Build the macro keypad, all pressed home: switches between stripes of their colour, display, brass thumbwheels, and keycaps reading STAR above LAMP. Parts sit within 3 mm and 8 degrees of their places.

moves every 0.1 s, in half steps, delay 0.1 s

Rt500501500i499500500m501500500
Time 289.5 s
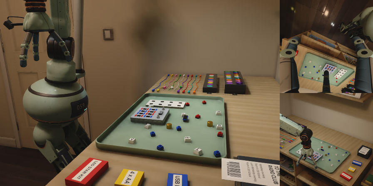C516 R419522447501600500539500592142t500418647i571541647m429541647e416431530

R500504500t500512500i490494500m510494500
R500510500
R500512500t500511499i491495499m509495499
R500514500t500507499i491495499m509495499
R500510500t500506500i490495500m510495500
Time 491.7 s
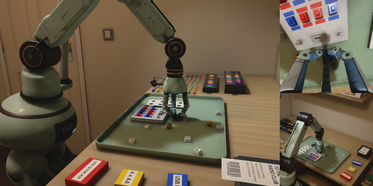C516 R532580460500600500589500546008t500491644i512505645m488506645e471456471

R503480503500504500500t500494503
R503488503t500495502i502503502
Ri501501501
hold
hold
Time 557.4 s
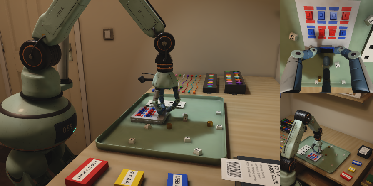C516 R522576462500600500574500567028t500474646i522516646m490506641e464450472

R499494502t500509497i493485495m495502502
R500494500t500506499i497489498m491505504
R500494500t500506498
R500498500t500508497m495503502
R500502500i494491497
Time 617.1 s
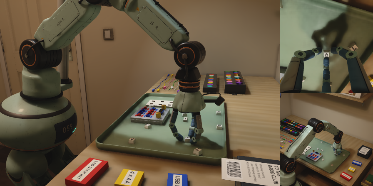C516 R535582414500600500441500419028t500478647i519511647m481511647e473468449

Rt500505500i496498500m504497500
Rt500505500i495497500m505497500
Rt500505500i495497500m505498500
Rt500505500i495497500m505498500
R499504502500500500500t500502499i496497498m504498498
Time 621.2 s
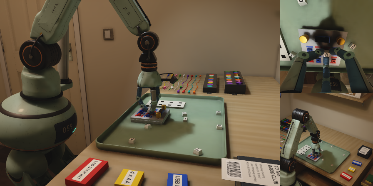C516 R508575463500600500428500431015t500485646i515509647m487507646e456443473

Rt500507497i491494495m508496496
R499502502t500506497i492495496m507496496
Rt500502499i497498499m502499499
Rt500499500i501501500m499501500
Rt500496500i503502500m497502500
Rt500495500i504502500m496503500
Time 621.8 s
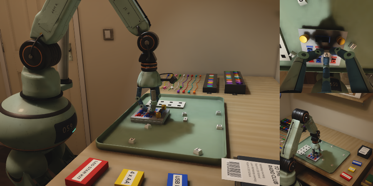C516 R508575463500600500428500431017t500484646i516509647m486508646e456443473

Rm496502500
Rt500497500
Ri500500499m498501500
R500498500i499500500
R501496498
R500492497
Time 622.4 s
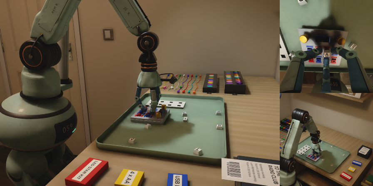C516 R508575463500600500428500431026t500479646i519511646m482510646e456443473

R498482499
R500476500t500504500i495497499m504498500
R500482500
R500492500t500504500i495497500
Rt500504500i496498500m504498500
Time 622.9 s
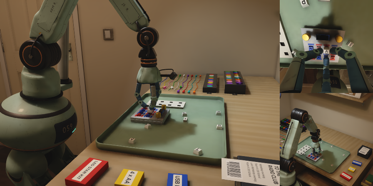C516 R508571463500600500428500431020t500482646i515509646m484509646e453442473

Rt500504500i497498500m504498500
R500504500t500504500i496497500m504498500
R500508500t500504500i496497500m504498500
R500510500t500504500i496497500m504498500
R500512500t500504500i496497500m504498500
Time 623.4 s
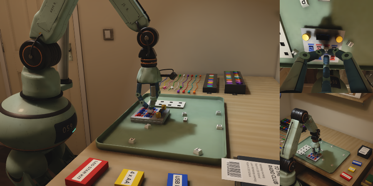C516 R508571463500600500428500431008t500488646i510506647m489506646e453442473

R500512500t500505500i496498500m504497500
R499514502t500505500i496498500m500499500
R499514502t500501500i497499500m501499499
Rt500503498i495497497m505497497
Rt500506496i492495495m510494495
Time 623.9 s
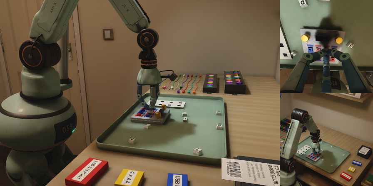C516 R508572463500600500428500431002t500492647i507505647m491505647e454442473

Rt500509495i489493493m513493493
R499514502
R500516500
R500518500i492495495
R500520500
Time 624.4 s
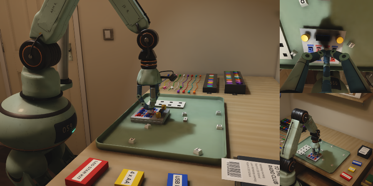C516 R508573463500600500428500431000t500492646i505503645m492506647e454442473

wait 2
R498502499
R501488496m511492493
R507482485500496500500t500503497i497498497m505496495
R511486470500494500500t500493499i507504500m495502499
R526494443500490500500t500487501i513508502m488507501
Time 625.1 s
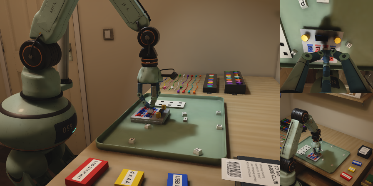C516 R509570461500600501429500429000t500492646i506503645m493504645e453442473

R537496417500484500500t500487501i513508502m488507502
R546498396500478500500
R551500384498476499500
R553502378497476500500
R553502378497474500500
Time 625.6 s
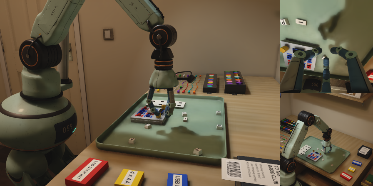C516 R520570435500600501443501418027t500478646i519511647m481511647e460448463

R554500377498474499500
R553504381498476499500
R547518391498478499500
R541530409498482499500
R530532434498488499500
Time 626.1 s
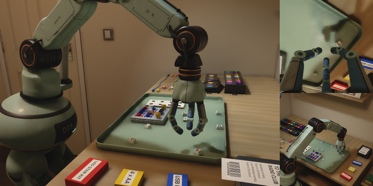C516 R534572403500600501463500407028t500478646i519511647m481511647e470466447

R519526461498492499500
R508514484
hold
hold
hold
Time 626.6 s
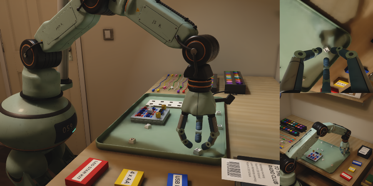C516 R537577395500600500468500405028t500478646i519511647m481511647e474476441

R500500500
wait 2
R499510502500498500500
R499518502
R500522503
R500520503
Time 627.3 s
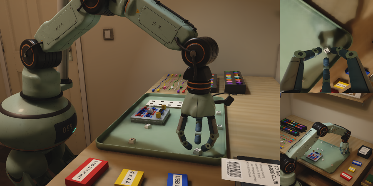C516 R537578395500600500469500405028t500478646i519511647m481511647e474476441

R500516500
R498510499t500505500i496498500m505497500
hold
Rt500505500i496498500m505497500
Rt500505500i495497500m506497499
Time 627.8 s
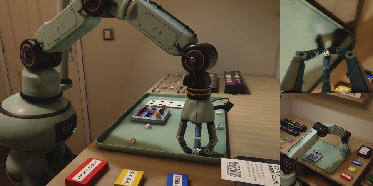C516 R537582396500600500468500405023t500481647i517510647m483510647e475478440

Rt500505500m506497499
Rt500499500i500499500m505497500
Rt500503499i496497498m504498498
Rt500506496i492495495m507496495
Rt500507497m506496496
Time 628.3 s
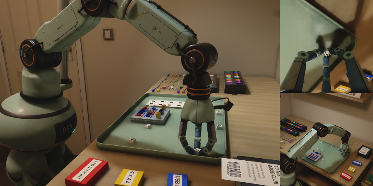C516 R537582396500600500468500405017t500483647i515509647m487507647e475478440

hold
Ri493495497
R500494500
R502484501i494495497
R502462501
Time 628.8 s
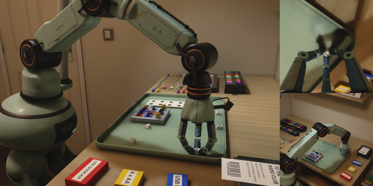C516 R537581396500600500468500405016t500484647i514509647m487507647e474478440

R498444506500502500500
R489450522502508501500
R481466542500516500500
R471482570500526500500
R461494595500534500500
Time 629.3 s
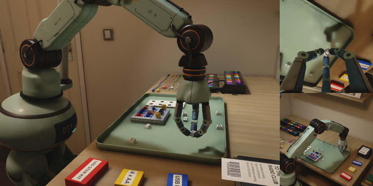C516 R534570403500600500460500408016t500484647i514509647m487507647e471468445

R457498609500540500500
R453500617502544501500
R451500617502544501500
R451500620502544501500
R452498618502544501500
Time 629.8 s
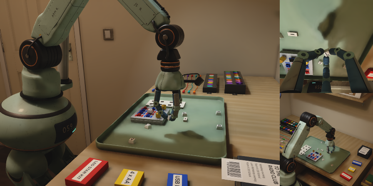C516 R522570434500600500428500431016t500484647i514509647m487507647e462452460

R452500618502544501500
R451500620502544501500
R451500617502544501500i494494497
R456502604502540501500
R463504589500534500500
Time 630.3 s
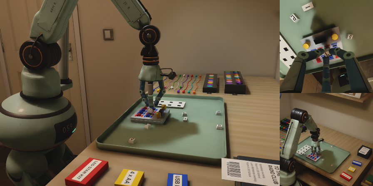C516 R509569466500600500406500466016t500484647i514509647m487507647e453442474

R475504565500526500500
R484504539502516501500
R493502518
R499500504
hold
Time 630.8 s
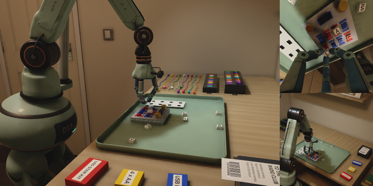C516 R504570479500600500402499482016t500484647i515508647m487507646e450439479

hold
hold
R500510500501498498500t500509496i490492494m509495495
R500520500501496498500m510495495
R500520500
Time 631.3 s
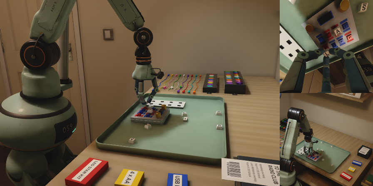C516 R504572479500600500402500481015t500484647i514508647m487507646e451440479

R502512501
R500508500
R500508500t500507497i492494496m507496497
Rt500502499i497498499m502499499
R500502500t500499500i501501500m499501500
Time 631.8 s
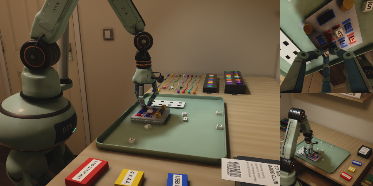C516 R504575479500600500402500480015t500484647i514508647m487507646e453441479

Rt500497500i503501500m497502500
Rt500495500i504502500m496502500
Rt500496500
Rt500498500i502501500m497502500
hold
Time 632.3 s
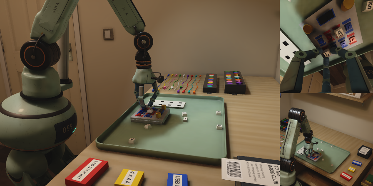C516 R504575479500600500402500480025t500479647i518510647m483510647e454441479

hold
R500496500
R500490497
R500484497
R500480497t500505500i495498500m504497500
R501484498
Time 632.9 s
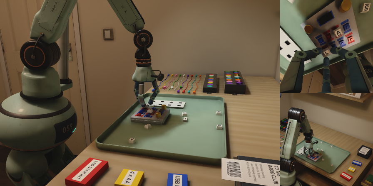C516 R504572478500600500402500480026t500479647i518510647m482511647e452440479

R501490498t500505500i495497500
Rt500505500i495497500m505498500
Rt500505500i495497500m504498500
R500504500t500505500i495497500m505498500
R500508500t500505500i495497500m505497500
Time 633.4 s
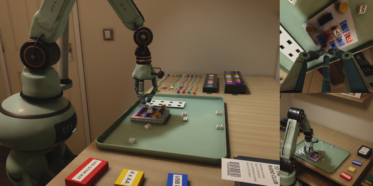C516 R504571478500600500402500480010t500487647i511506647m488507647e450439479

R500510500t500505500i495497500m505497500
R500510500t500505500i495497500m505497500
R500512500t500505500m505497500
R500516500t500503498i495497497m502498499
R500520500t500506496i492495494m505496496
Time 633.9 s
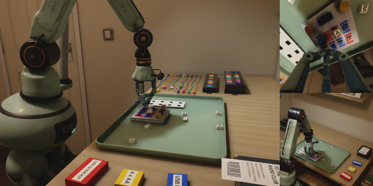C516 R504572478500600500402500480000t500491648i507504648m494504647e451440479

R500522500t500509494i487493491m509494493
R500522500
Rt500510495
R499520502
hold
R499516502
R499504502
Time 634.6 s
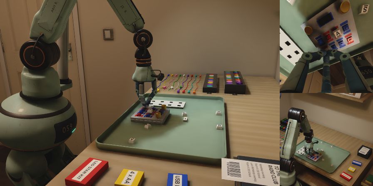C516 R504573478501600500402501480000t500491647i507505646m495503645e452440479

R497488500t500509495i488492493
R496482486500498500500t500504497i494495496m503498498
R494486467500494500500t500493499i505503499m494504500
R488494433500488500500t500487500i512507500m487508501
R483498404500484500500t500487501i512507501m487508502
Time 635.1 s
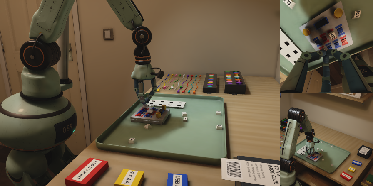C516 R503570473500600500403500476003t500489646i508504645m492504645e449439478

R478498379500480500500
R476500362500476500500
R476502356499474502500
R476504359499476502500
R477516370497478500500
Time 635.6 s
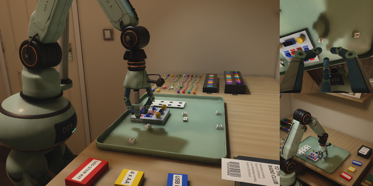C516 R496570438500600501410501457027t500478647i518510647m481511647e448440466

R481530391497480500500
R488532423497486500500
R492526452497492500500
R496514479
R499506494
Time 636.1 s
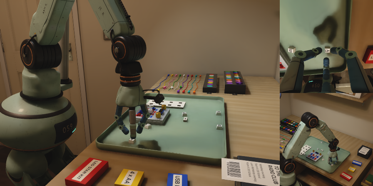C516 R492576415500600501416500445027t500478647i519511647m481511647e451446453

R500502500500500500500
hold
hold
R500508500
R499516502498498499500
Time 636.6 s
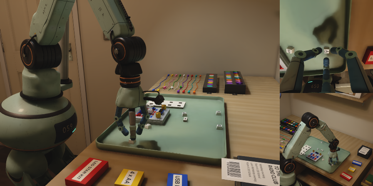C516 R492577415500600500416500445027t500478647i519511647m481511647e451447452

R500520500
R500520500
R500514500
R500508500t500506500i495497500m504498500
hold
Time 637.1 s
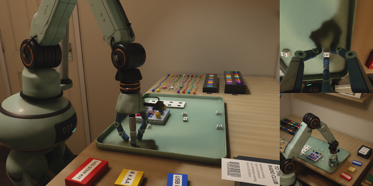C516 R492581415501600500417500444027t500478647i519511647m481511647e453449451

Rt500506500i495497500m505498500
Rt500506500i495497500m505497500
Rt500501500i499499500m505497500
Rt500503498i495497497m504498498
Rt500506496i491495494m507496495
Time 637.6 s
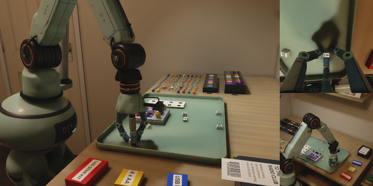C516 R492581415501600500417500444017t500484648i515508648m485509648e454449450

Rt500506497i492496496m505497496
Rt500504498i495497497m504497497
Ri495497498
Rm505497498
R500494500
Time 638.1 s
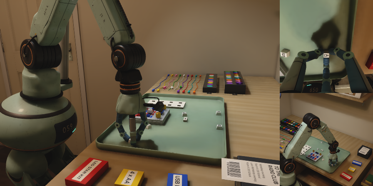C516 R492582415501600500417500444016t500484646i514508647m485508646e454449450

R500484500t500505498
R499464502i494496497
R501448506500496500500
R502454523500482500500m506497497
R507470545499464502500
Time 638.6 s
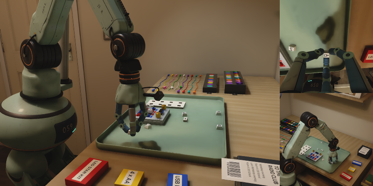C516 R492573416501600500419501442016t500484646i514508647m485508646e450445453

R513486573499438502500
R518496595502418501500i493496497
R520502612502406501500t500505498
R519502619502400501500i493495496m506496497
R519500622502398501500
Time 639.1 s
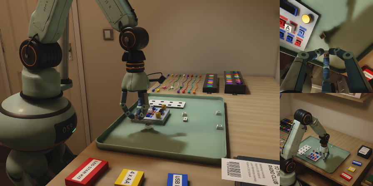C516 R496571440500600499476499403016t500484646i514508647m486508646e448440464

R521500620501400498500
R519500609503410500500
R515500592502424501500
R511500566503446500500
R507500539503466500500
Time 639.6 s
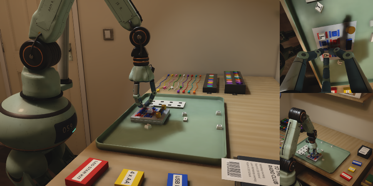C516 R501570469500600499556499417016t500484647i513507646m485508646e449439475

R503500515
R501502506
R500502500
R500500500500500500500
hold
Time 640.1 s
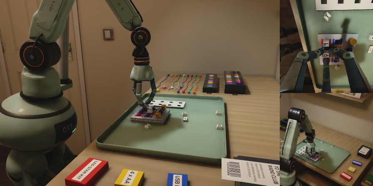C516 R502571473500600500564500423016t500484647i513507646m485508646e449439477

hold
hold
R500510500t500509496i490494495m510495495
R500518500500502500500
R500518500i489494494
R500512500m510494495
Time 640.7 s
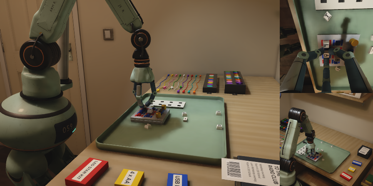C516 R502573473500600500564500423015t500485646i513507646m486508646e451440477

R500508500
R500508500t500507497i492495496m508495496
Rt500502499i497498499m503499499
Rt500499500i501501500m499501500
Rt500497500i503502500m497502500
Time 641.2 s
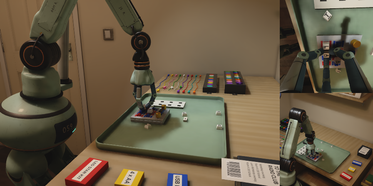C516 R502575473500600500564500423016t500484647i514508647m485508646e452441477

Rt500496500i504502500m496502500
hold
Rt500497500m499501500
hold
Ri501501500
R500496497
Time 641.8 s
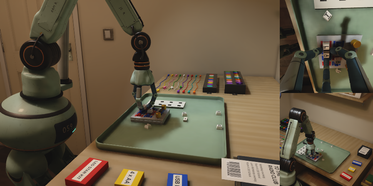C516 R502575473500600500564500423025t500479647i518510647m482511646e452441477

R500490497
R498484499
R498478499t500505500i495497500m504498500
R498482499
R500492497t500505500m503498500
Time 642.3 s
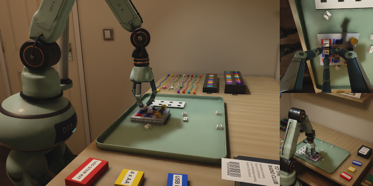C516 R501571472500600500564500423022t500481647i517510647m483510646e450439477

R501498498t500505500i495497499m504497500
Rt500505500i495497500
R500504500t500505500m504498500
R500508500t500505500i496497500m504498500
R500510500t500505500i495497500m504498500
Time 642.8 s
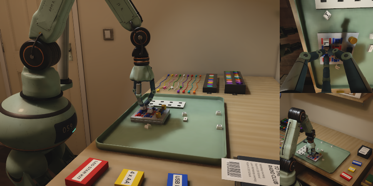C516 R501571472500600500564500423008t500489647i510506647m488507646e449439477

R499512502t500505500i495497500m504497500
R499512502t500505500i495498500m504497500
R497516500m504497500
R498520499t500501499i499499499
R498524499t500504498i494495497m506496497
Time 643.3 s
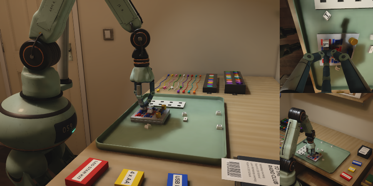C516 R502572472501600500564499423000t500494647i506505647m492505648e450439477

Rt500508496i490493494m510494493
Rt500510495i487492492m513492491
hold
Rm513492492
R498520499i488492493
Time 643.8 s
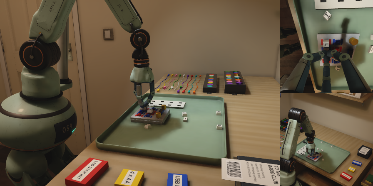C516 R502572472501600500564500423000t500495646i505505646m492505647e450440477

R498506499
R498492499500498503500t500509496
R500486503500490500500t500503498i495495496m506496495
R504486508500478500500t500491500i506502499m495503499
R506490515500456500500t500483500i514507500m488507500
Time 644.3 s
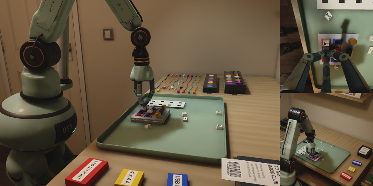C516 R502570473500600500568500427000t500494647i506504646m493504646e449439477

R509496520500438500500t500484500i514507500m487507500
R510498526500422500500i511506501m490506501
R512500530500412500500t500496500
R513500531500408500500
R513500531500406500500
